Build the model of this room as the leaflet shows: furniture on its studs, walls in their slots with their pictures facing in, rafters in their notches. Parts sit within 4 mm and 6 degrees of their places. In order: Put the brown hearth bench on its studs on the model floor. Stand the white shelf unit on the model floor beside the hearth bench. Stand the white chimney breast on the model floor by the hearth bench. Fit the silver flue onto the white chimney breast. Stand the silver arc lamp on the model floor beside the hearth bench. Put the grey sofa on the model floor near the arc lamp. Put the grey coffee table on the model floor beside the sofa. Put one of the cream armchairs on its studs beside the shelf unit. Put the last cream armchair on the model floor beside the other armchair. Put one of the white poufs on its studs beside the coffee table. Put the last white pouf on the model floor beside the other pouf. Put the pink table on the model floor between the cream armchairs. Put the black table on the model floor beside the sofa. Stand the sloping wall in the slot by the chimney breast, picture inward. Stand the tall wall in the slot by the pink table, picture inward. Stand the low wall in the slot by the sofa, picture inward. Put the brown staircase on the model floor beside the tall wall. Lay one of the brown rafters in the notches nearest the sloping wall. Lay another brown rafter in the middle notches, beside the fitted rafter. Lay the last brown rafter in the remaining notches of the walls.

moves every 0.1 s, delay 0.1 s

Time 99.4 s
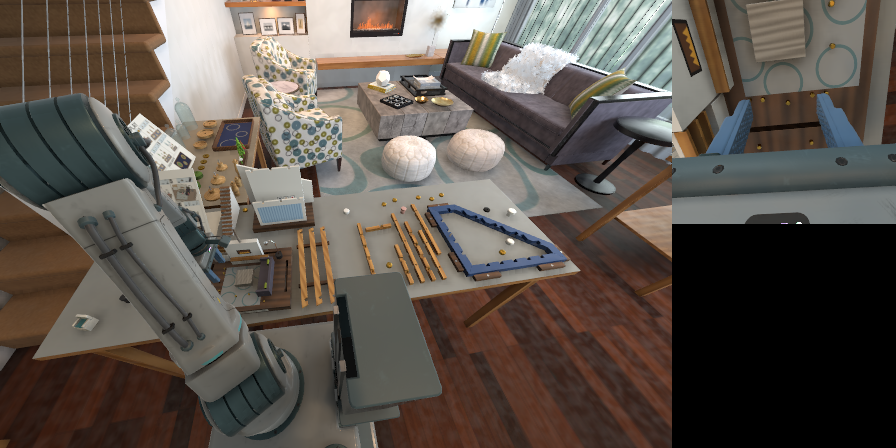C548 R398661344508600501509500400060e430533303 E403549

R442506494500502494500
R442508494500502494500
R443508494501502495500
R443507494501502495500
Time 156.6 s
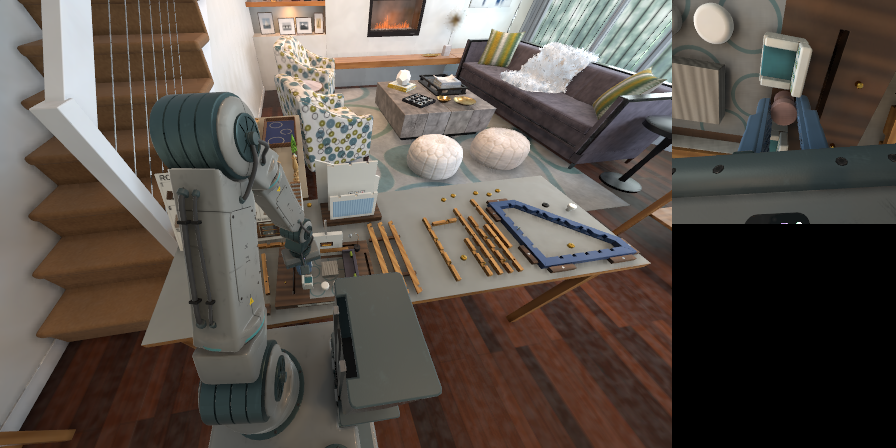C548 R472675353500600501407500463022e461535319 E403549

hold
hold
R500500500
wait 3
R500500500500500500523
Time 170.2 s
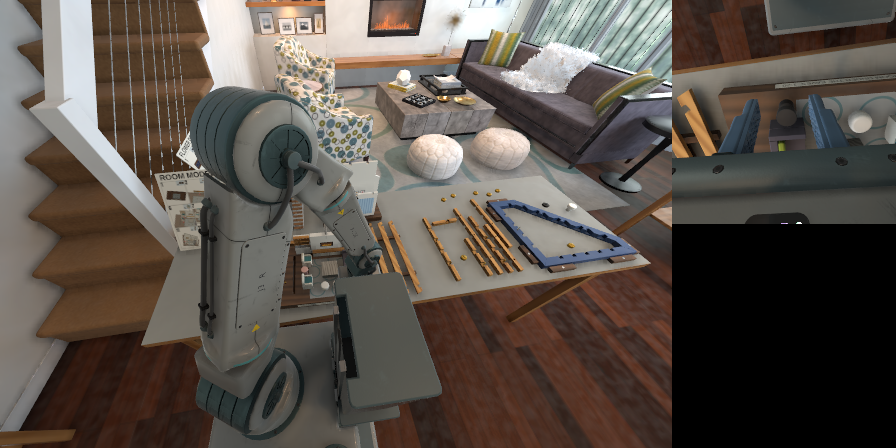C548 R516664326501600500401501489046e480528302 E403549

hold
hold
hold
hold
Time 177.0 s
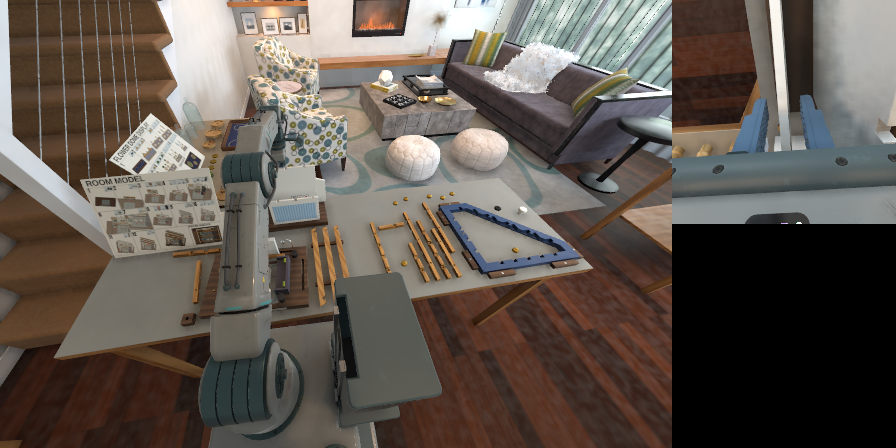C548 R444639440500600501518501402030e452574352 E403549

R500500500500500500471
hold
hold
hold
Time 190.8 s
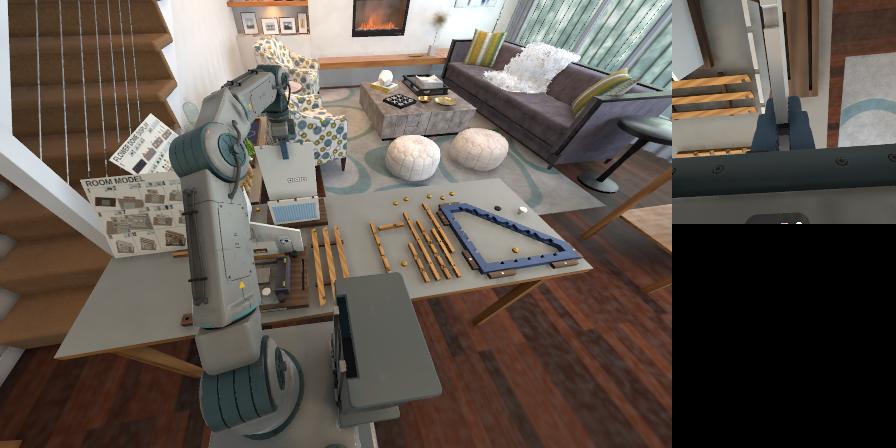C548 R454602425501600501483499599008e447552336 E403549

R505463457
R507486445
R507510441
R507528445
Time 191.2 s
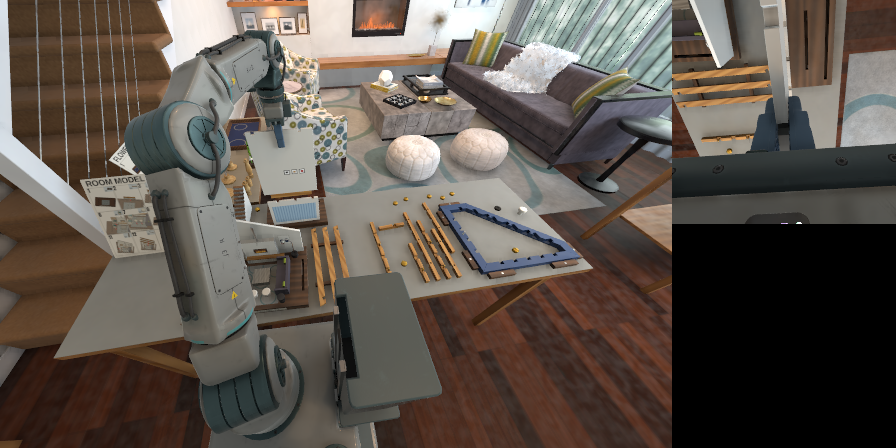C548 R457590407501600502483499599008e446534315 E403549

R505544456
R503550468
R502545482
R501533493
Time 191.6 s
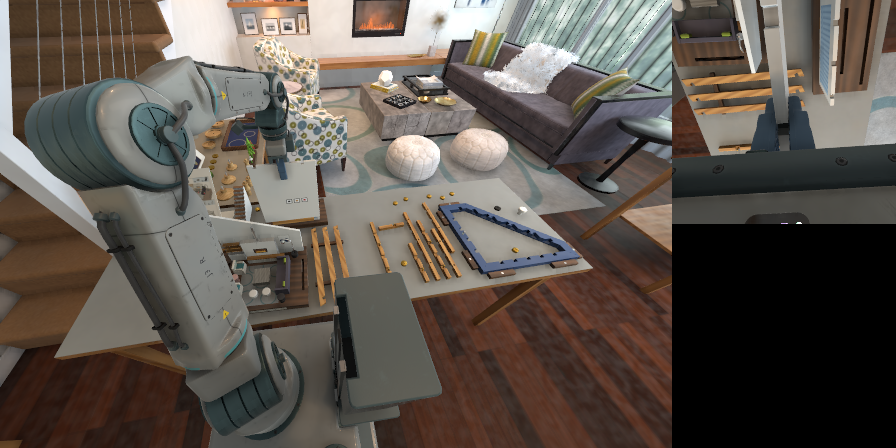C548 R459608390501600501483499599008e447528304 E403549

R500517498
R500505500
hold
hold
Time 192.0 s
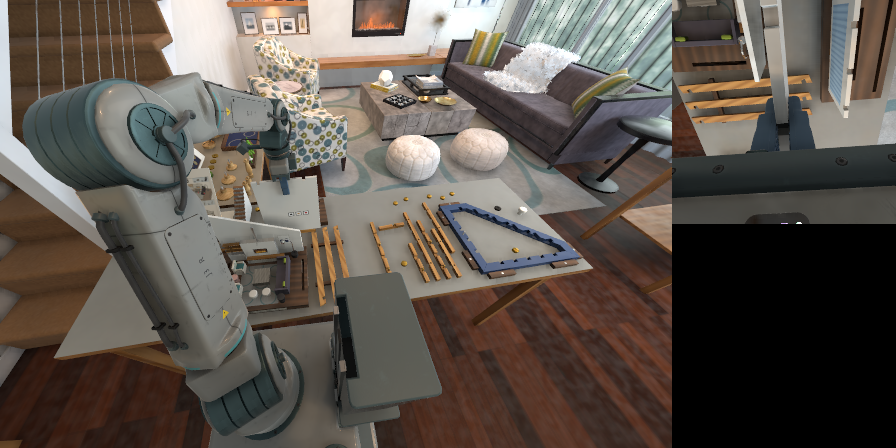C548 R460615389501600501483499599008e446529306 E403549

hold
hold
B503500500
B513500500
B527500500
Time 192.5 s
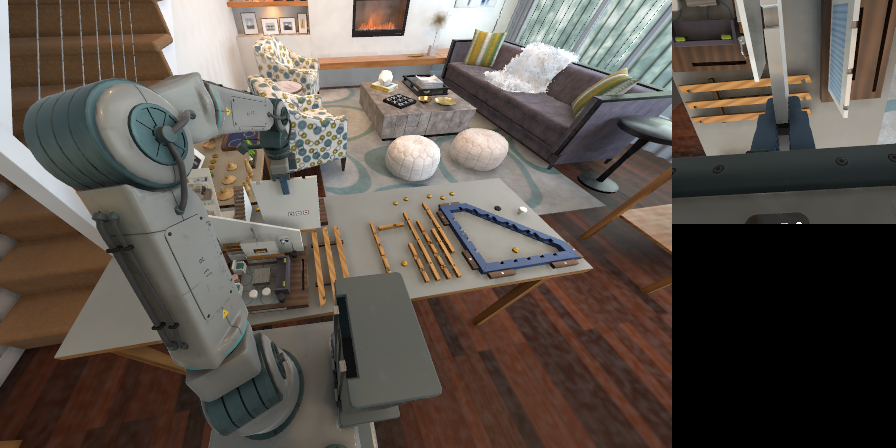C548 R459615389501600501483499599008e444529305 E403549

B541500501
B552500501
B559500501
B561500501
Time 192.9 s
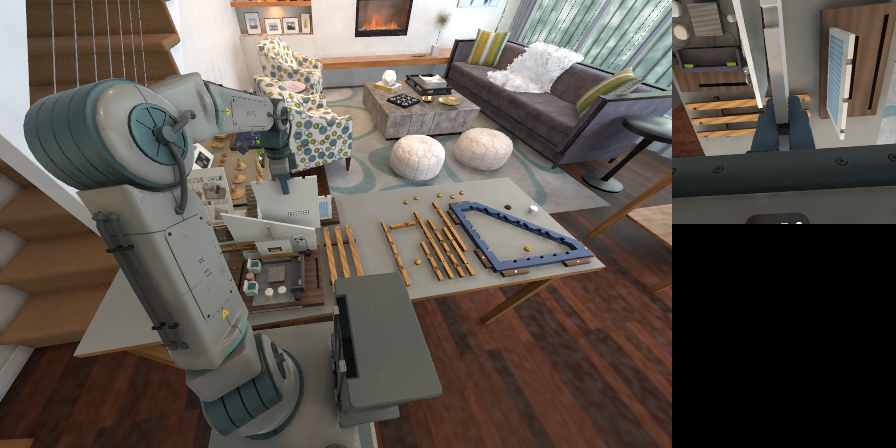C548 R459615389501600501483499599008e443529305 E403549

B560500501
B556500501
B548500501
B537500501
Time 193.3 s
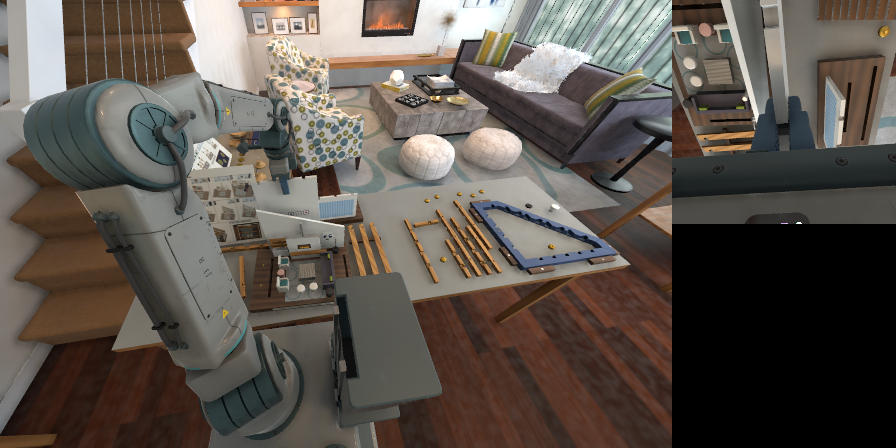C548 R460615389501600501483499599008e444529305 E403549

B523500500
hold
hold
R502498500 B500500500
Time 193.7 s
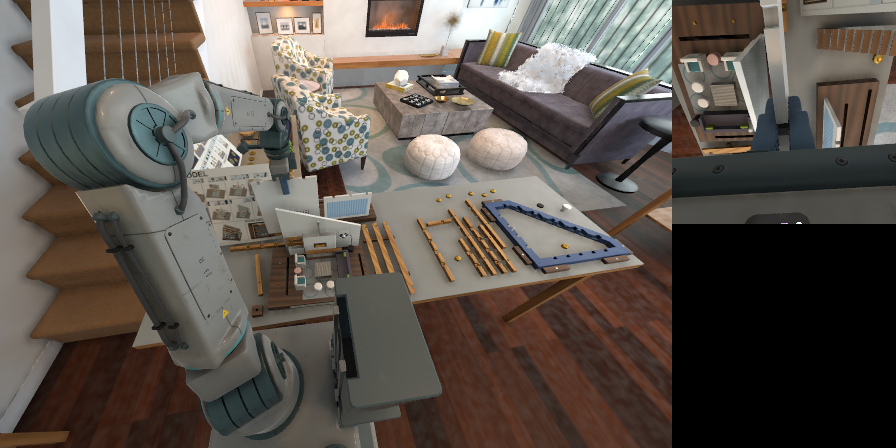C548 R460615389501600501483499599008e447529306 E403549

R500491500
R498481500
R500466500
R501453500
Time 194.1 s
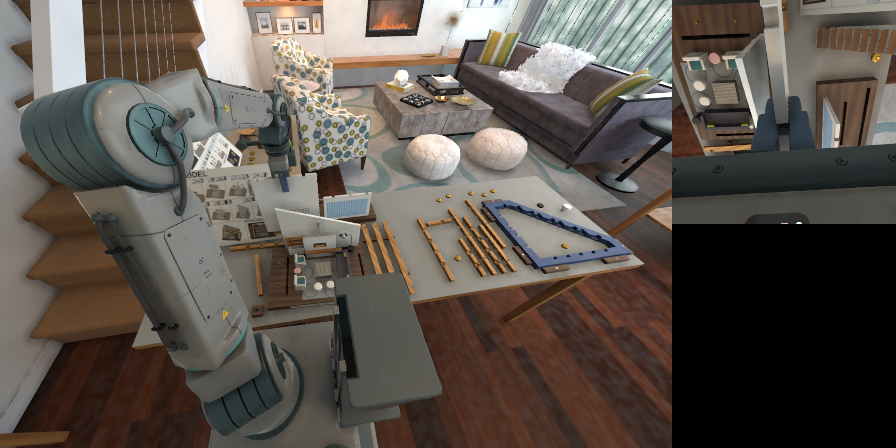C548 R460610389501600501483499599008e447528303 E403549

R500443500
R500439500
R500438500
R500439498500498500500
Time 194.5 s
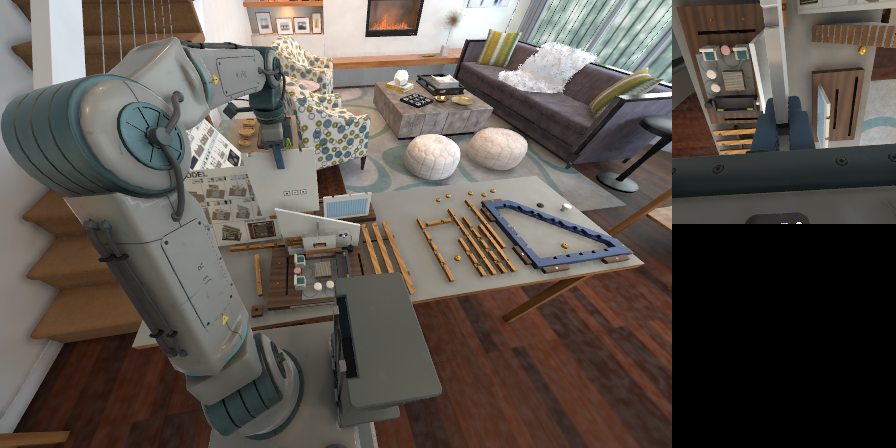C548 R460585389501600501483499599008e449527301 E403549

R499444490500490500500
R498454481501480500500
R497472472501471500500
R496488467501465500500
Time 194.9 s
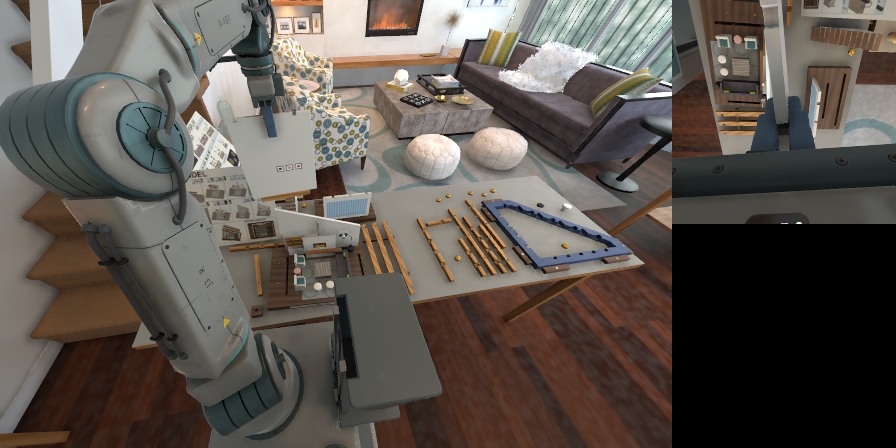C548 R459563383501600502464499593008e452524294 E403549

R496497466501463500500
R496499465501463500500
R496499465501463500500
R496499465501463499500
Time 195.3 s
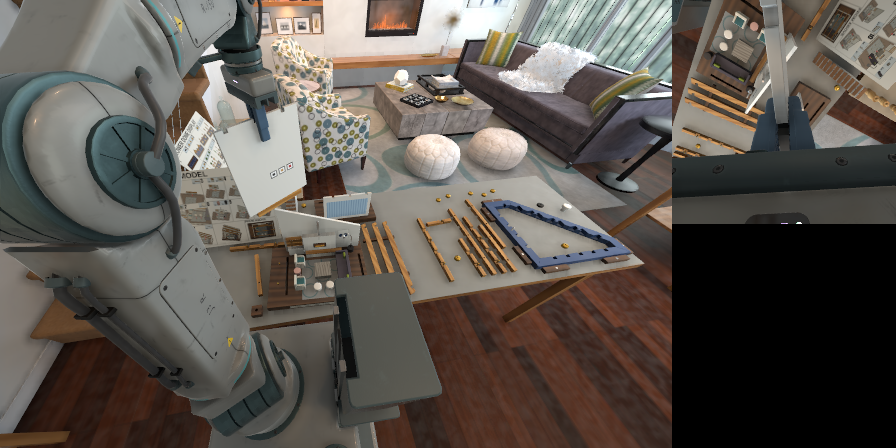C548 R458562369500600504420498560008e460520278 E403549

R496499465501464499500
R496502466501464499500
R497514468501466499500
R497529472501470499500
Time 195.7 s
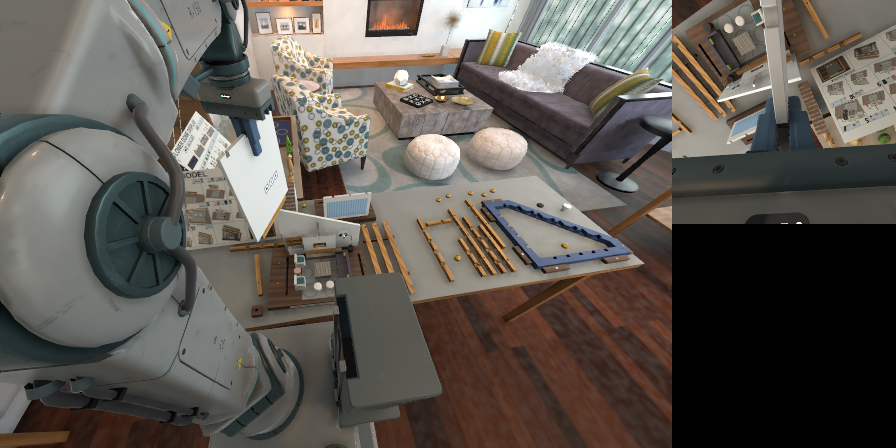C548 R456563354500600506401499511008e471520263 E403549

R498545483501482499500
R499557494500493500500
R499562500
R499562500
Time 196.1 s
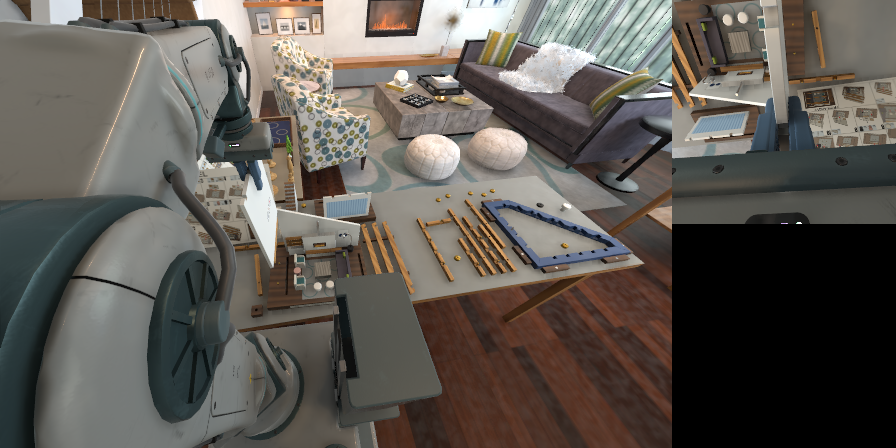C548 R456584348499600507401500488008e475521258 E403549

R500561499
R500560500
R500555500
R500548500
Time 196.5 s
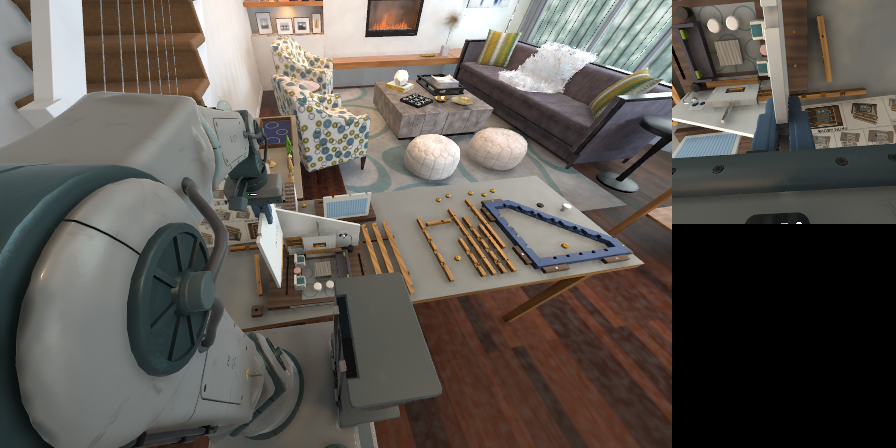C548 R455610348499600507401500488008e470520264 E403549

R501535500
R500523500
R500511500
hold
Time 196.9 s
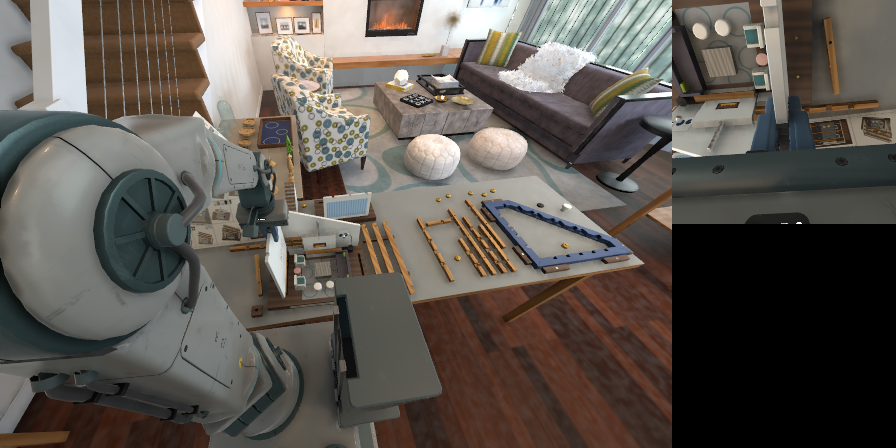C548 R455624348499600507401500488008e466519270 E403549

hold
hold
R501500501
R501501503
R501503504
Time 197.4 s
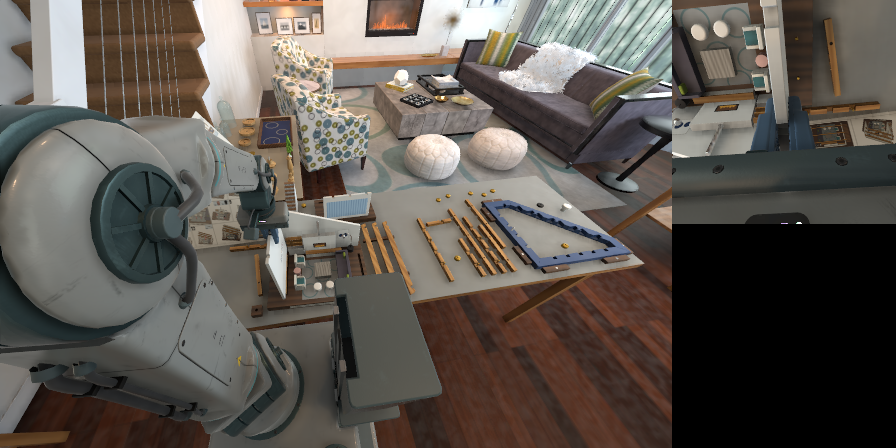C548 R456625348499600507401500488008e465519270 E403549

R501504503
R500504501
R499503500
R497502499
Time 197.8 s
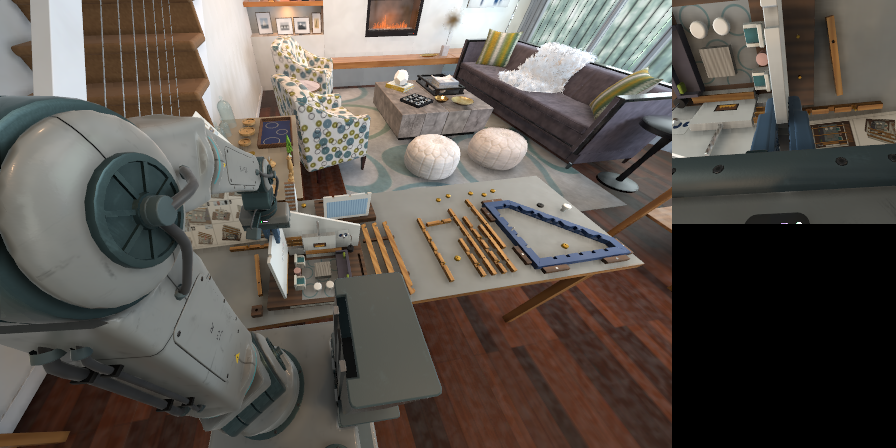C548 R456627349499600507401500488008e464520272 E403549

hold
R500500500
R503501500
R505501500
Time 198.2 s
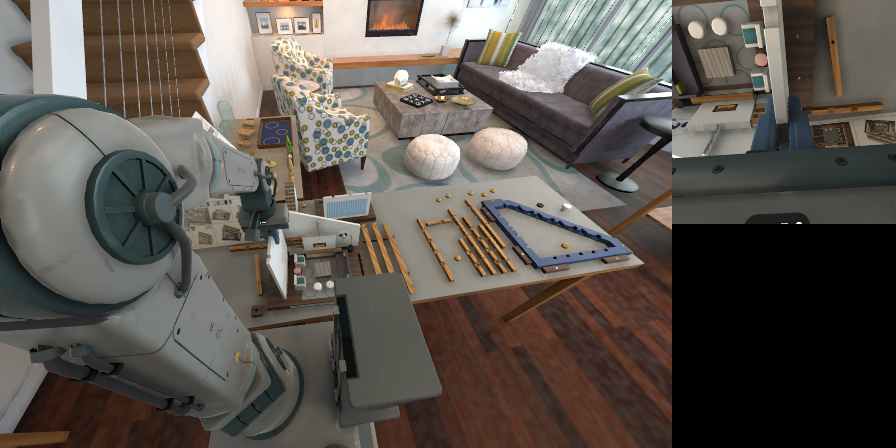C548 R455627349499600507401500488008e464520272 E403549

hold
R501500498500500499500
R499501498
R499501498
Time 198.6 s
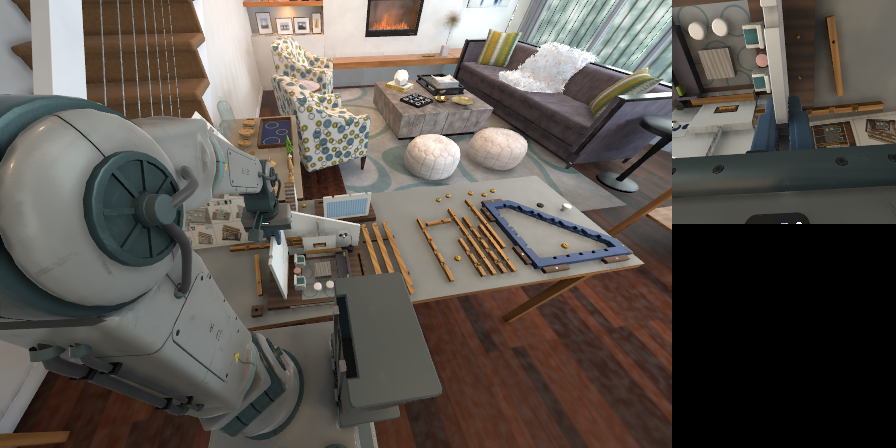C548 R456628349499600507401500488008e464520272 E403549

R498501500499500499500
R498501502498500499500
R499501503497500499500
R501502503497500500500
